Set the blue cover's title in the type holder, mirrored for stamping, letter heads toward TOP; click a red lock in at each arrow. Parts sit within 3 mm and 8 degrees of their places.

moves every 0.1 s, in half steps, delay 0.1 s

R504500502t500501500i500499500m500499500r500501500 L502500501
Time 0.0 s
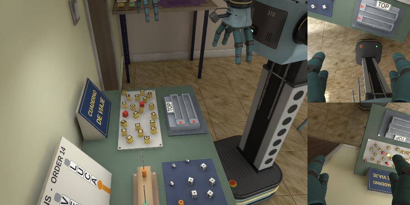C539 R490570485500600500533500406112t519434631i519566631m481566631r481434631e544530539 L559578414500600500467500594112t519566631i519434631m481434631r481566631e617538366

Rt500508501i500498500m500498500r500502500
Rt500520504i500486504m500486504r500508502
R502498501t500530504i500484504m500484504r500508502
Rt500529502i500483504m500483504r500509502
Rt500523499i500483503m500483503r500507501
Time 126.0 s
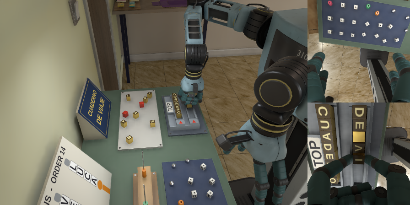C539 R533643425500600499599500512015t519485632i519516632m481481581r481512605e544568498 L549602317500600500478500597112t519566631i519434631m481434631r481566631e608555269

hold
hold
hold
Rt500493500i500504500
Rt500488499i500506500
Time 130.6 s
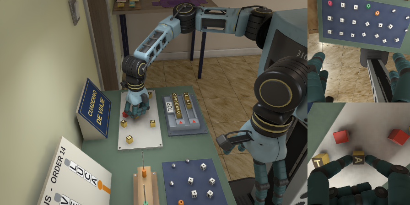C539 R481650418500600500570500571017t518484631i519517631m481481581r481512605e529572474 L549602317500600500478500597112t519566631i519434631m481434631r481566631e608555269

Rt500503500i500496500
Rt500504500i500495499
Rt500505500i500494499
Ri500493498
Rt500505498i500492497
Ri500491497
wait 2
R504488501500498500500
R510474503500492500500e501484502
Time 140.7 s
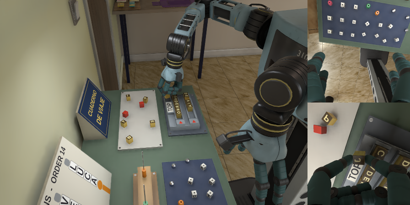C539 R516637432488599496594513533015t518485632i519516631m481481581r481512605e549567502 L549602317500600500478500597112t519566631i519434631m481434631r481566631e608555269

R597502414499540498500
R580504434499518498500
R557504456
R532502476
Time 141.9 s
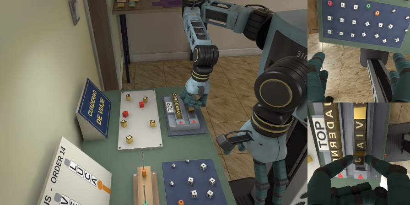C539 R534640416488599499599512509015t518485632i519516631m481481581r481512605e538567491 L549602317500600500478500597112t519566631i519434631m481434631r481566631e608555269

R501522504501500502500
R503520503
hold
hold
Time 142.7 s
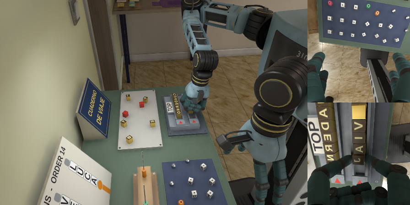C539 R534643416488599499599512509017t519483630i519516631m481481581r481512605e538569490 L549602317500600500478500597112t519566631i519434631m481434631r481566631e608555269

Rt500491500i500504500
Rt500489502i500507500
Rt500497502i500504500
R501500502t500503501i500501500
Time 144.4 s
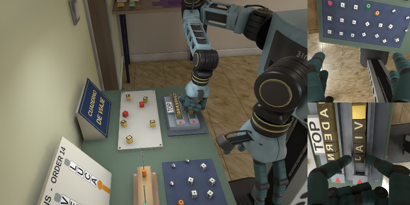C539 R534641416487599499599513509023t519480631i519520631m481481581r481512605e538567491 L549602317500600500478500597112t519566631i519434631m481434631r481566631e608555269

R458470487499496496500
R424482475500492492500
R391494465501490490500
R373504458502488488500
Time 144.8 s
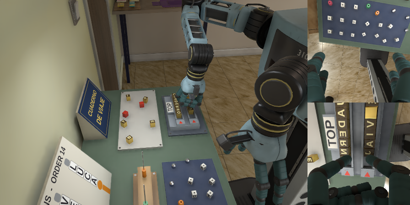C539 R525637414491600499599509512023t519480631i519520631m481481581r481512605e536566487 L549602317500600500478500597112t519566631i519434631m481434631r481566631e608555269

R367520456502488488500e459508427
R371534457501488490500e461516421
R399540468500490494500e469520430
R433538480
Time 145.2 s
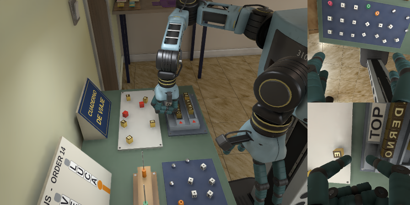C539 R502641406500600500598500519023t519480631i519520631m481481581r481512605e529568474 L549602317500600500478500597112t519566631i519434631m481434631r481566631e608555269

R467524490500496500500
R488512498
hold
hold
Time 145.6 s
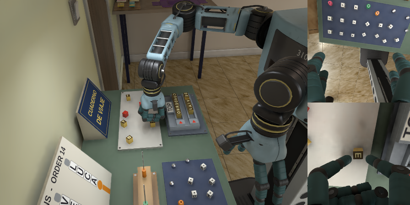C539 R496645404501600500598499521023t519480631i519520631m481481581r481512605e528570471 L549602317500600500478500597112t519566631i519434631m481434631r481566631e608555269

hold
R502510501
R502520501
R502528501
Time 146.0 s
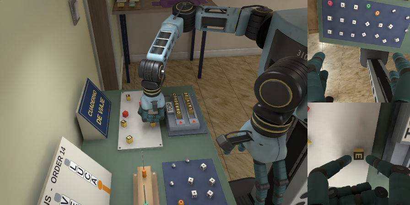C539 R496646404500600500598500521023t519480631i519520631m481481581r481512605e528570471 L549602317500600500478500597112t519566631i519434631m481434631r481566631e608555269

R501524502
R503516503
hold
hold
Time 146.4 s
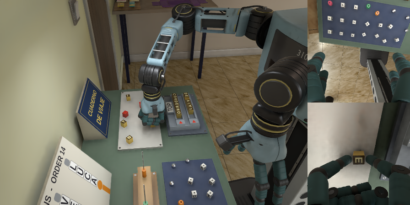C539 R496650404500600500598500521023t519480631i519520631m481481581r481512605e527572470 L549602317500600500478500597112t519566631i519434631m481434631r481566631e608555269

R502500501
hold
Rt500504500i500496500
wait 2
Rt500502500i500498500
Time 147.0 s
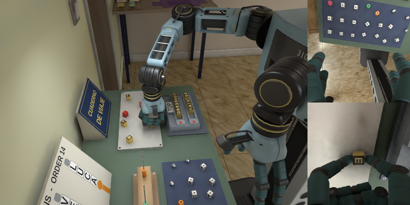C539 R496650404500600500598500521017t518483631i519517631m481481581r481512605e527572470 L549602317500600500478500597112t519566631i519434631m481434631r481566631e608555269

Rt500503499i500496500
Rt500504499i500495500
Rt500504499i500493499
Rt500505499i500492498
hold
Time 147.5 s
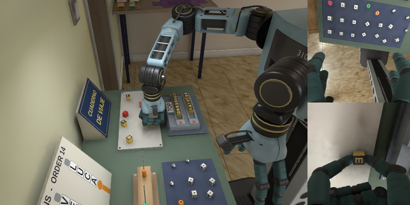C539 R496650404500600500598500521016t518484631i519516632m481481581r481512605e527572470 L549602317500600500478500597112t519566631i519434631m481434631r481566631e608555269

Ri500491497
hold
hold
R513488504
R531476507499502502500
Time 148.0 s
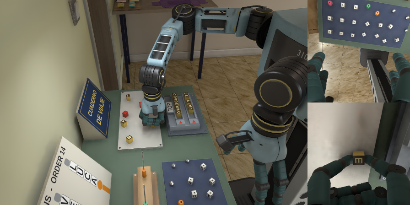C539 R496650404500600500598500521015t518484632i519516632m481481581r481512605e528572470 L549602317500600500478500597112t519566631i519434631m481434631r481566631e608555269

R565454513499506502500
R594440520500510500500
R616432524500512500500
R624436527501512498500
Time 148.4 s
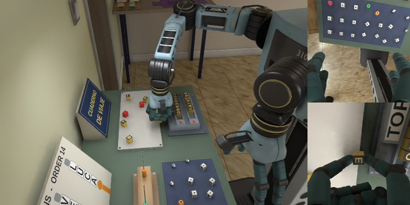C539 R507642406499600500598501518015t518484632i519516632m481481581r481512605e531567479 L549602317500600500478500597112t519566631i519434631m481434631r481566631e608555269

R624458527501512498500e525478543
R618482525501512498500e520488531
R592504519501510498500e513498520
R565514513e506506508
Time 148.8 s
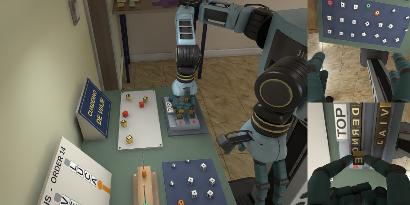C539 R528636410498600500599502511015t518484632i519516632m481481581r481512605e535565486 L549602317500600500478500597112t519566631i519434631m481434631r481566631e608555269

R535514508
hold
hold
R502500501501500498500
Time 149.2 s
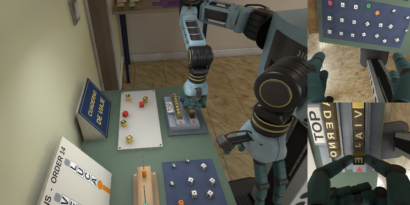C539 R534638412499600500600501509015t518484632i519516632m481481581r481512605e535565486 L549602317500600500478500597112t519566631i519434631m481434631r481566631e608555269

hold
hold
R502506501
R502514501
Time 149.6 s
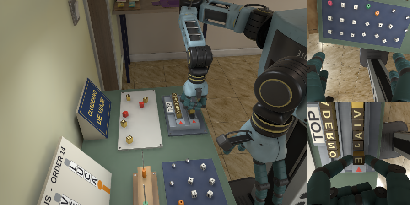C539 R534638412500600500600500509015t518484632i519516632m481481581r481512605e535566486 L549602317500600500478500597112t519566631i519434631m481434631r481566631e608555269

R501522502
R501526504
R501526504
R503522503
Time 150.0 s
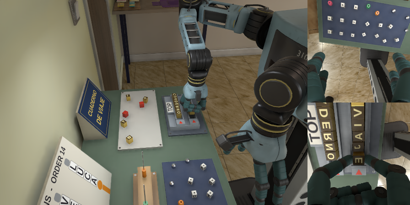C539 R534642412500600500600500509015t518484632i519516632m481481581r481512605e535568486 L549602317500600500478500597112t519566631i519434631m481434631r481566631e608555269

hold
hold
R501500502
hold
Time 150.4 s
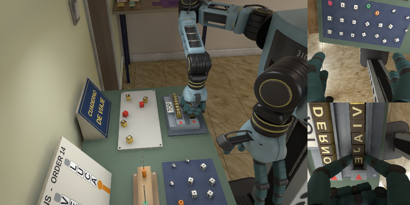C539 R534644412500600500600500509015t518484632i519516632m481481581r481512605e534568486 L549602317500600500478500597112t519566631i519434631m481434631r481566631e608555269

hold
hold
Rt500493500i500504500
Rt500488499i500506500
Rt500486498i500509500
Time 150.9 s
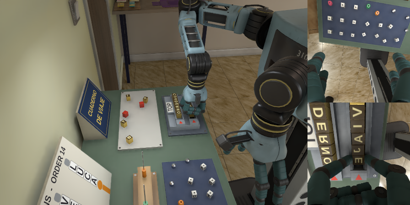C539 R534644412500600500600500509020t518481632i519517632m481481581r481512605e535568486 L549602317500600500478500597112t519566631i519434631m481434631r481566631e608555269

Rt500495499i500504500
Rt500504500i500500499
Rt500508501i500497499
hold
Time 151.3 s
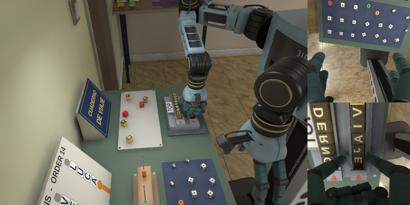C539 R534644412500600500600500509030t519475631i519522631m481481581r481512605e535568486 L549602317500600500478500597112t519566631i519434631m481434631r481566631e608555269

Rt500504500
hold
Rt500501500
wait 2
R502490501
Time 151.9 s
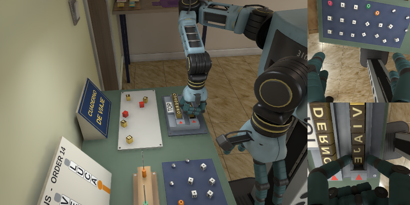C539 R534644412500600500600500509023t519480631i519520631m481481581r481512605e535568486 L549602317500600500478500597112t519566631i519434631m481434631r481566631e608555269

R499478502
R490466505
R473462513500498500500
R439470528500494500500
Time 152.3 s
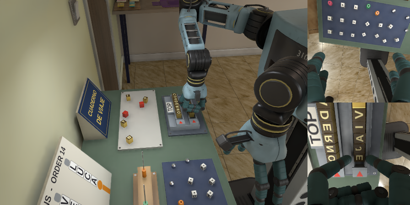C539 R532639413500600500600500509023t519480631i519520631m481481581r481512605e536567487 L549602317500600500478500597112t519566631i519434631m481434631r481566631e608555269

R408482543500490500500
R383492555500488500500e518496524
R376498559499488502500
R373500560499488502500
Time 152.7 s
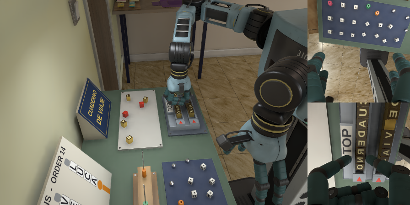C539 R514637421501600500599499515023t519480631i519520631m481481581r481512605e539566492 L549602317500600500478500597112t519566631i519434631m481434631r481566631e608555269

R374506558499488502500
R374520558501488502500
R381534554501488502500
R408540543501490502500
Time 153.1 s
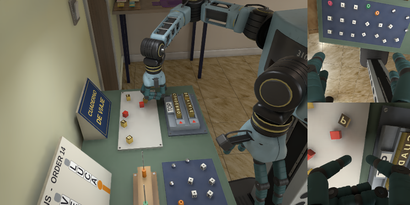C539 R492640431501600500597499523023t519480631i519520631m481481581r481512605e538568490 L549602317500600500478500597112t519566631i519434631m481434631r481566631e608555269

R439536530
R470524516501496504500
R489512507
hold
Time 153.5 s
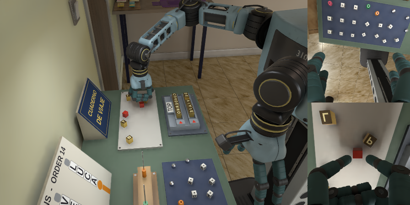C539 R484645435500600500597500526023t519480631i519520631m481481581r481512605e536570488 L549602317500600500478500597112t519566631i519434631m481434631r481566631e608555269

hold
hold
R502510499500502500500
R502520499500504500500
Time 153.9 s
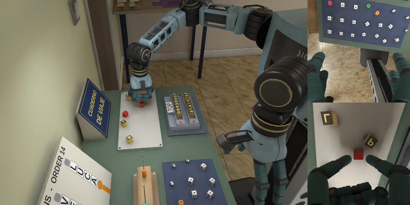C539 R484645435500600500597500526023t519480631i519520631m481481581r481512605e536570488 L549602317500600500478500597112t519566631i519434631m481434631r481566631e608555269

R502528499
R502524501
R502516501
hold
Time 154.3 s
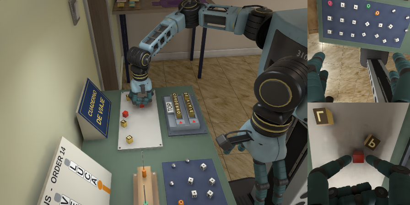C539 R484650435500600500597500524023t519480631i519520631m481481581r481512605e535572487 L549602317500600500478500597112t519566631i519434631m481434631r481566631e608555269

hold
hold
Rt500504500i500496500
hold
Ri500496500
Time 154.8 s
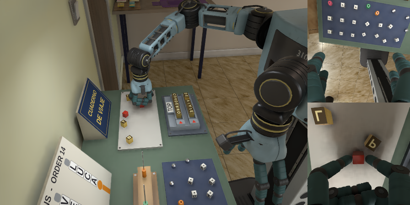C539 R484650435500600500597500524018t519483631i519517631m481481581r481512605e535572487 L549602317500600500478500597112t519566631i519434631m481434631r481566631e608555269

Rt500502500
Rt500503500i500496500
Rt500504499i500495499
Rt500504499i500494499
Rt500505498i500493498
Ri500492498
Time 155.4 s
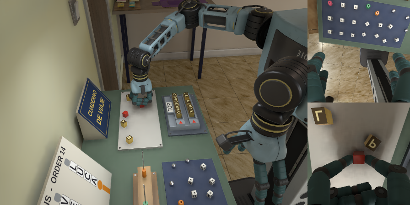C539 R484650435500600500597500524016t518484631i519516632m481481581r481512605e535572487 L549602317500600500478500597112t519566631i519434631m481434631r481566631e608555269

Ri500491497
hold
hold
R502488499
R510476495e501484498
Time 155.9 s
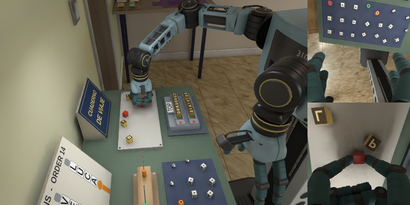C539 R484650434500600500597500524015t518485631i519516632m481481581r481512605e535572487 L549602317500600500478500597112t519566631i519434631m481434631r481566631e608555269

R531456480500504500500
R556444460500506500500
R583442439500510500500
R599448427500512500500
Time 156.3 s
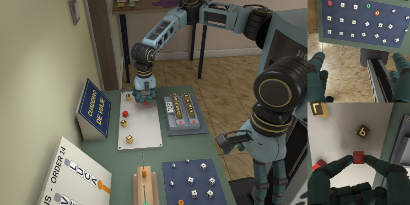C539 R491641429499600500598501521015t518485631i519516632m481481581r481512605e536568488 L549602317500600500478500597112t519566631i519434631m481434631r481566631e608555269

R609466422501512498500
R610482420501512498500
R610496420501512498500
R605502423499512498500
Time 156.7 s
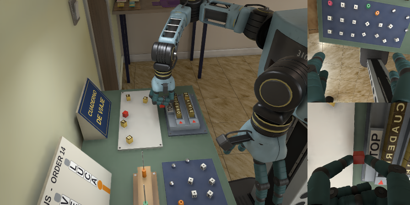C539 R510637415499600501599501514015t518485631i519516632m481481581r481512605e535566485 L549602317500600500478500597112t519566631i519434631m481434631r481566631e608555269

R585504440499510498500
R560504460499508498500e485496473
R533502481e491496481
hold
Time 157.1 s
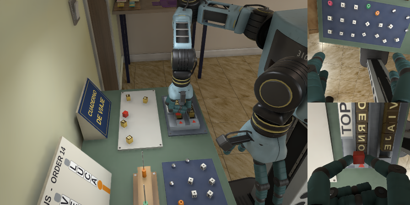C539 R521638406499600500600501508015t518485631i519516632m481481581r481512605e532565480 L549602317500600500478500597112t519566631i519434631m481434631r481566631e608555269

R504500499
hold
hold
R502508501
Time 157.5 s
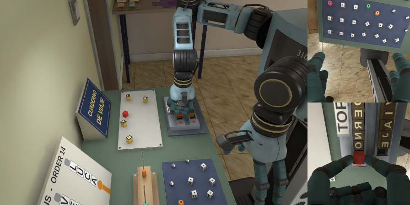C539 R522638406500600500600500508015t518485631i519516632m481481581r481512605e532565480 L549602317500600500478500597112t519566631i519434631m481434631r481566631e608555269

R502514501
R501522502
R501526502
R501526502
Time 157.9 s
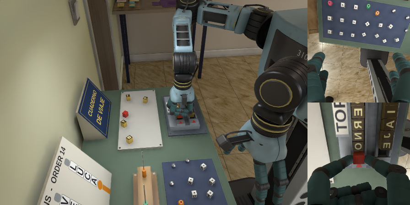C539 R522641406500600500600500508015t518485631i519516632m481481581r481512605e531566479 L549602317500600500478500597112t519566631i519434631m481434631r481566631e608555269

R501522502
R501512502
R501504502502500501500
hold
